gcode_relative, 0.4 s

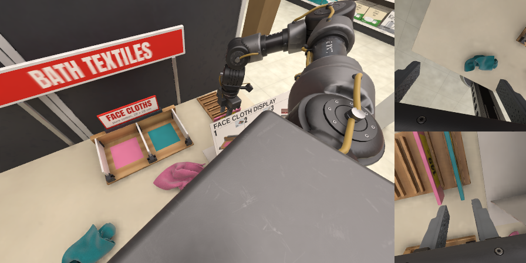R 371 -504 143, 0 0 -100, -96 29 0, 34. L 496 396 526, 0 0 -100, 0 -100 0, 110. Base. Head -45 55. Camera 101 -50 725, 41 -41 -82, -71 -71 0

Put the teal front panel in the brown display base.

T1 G91 G1 X-14.3 Y-45.2 Z-48.6
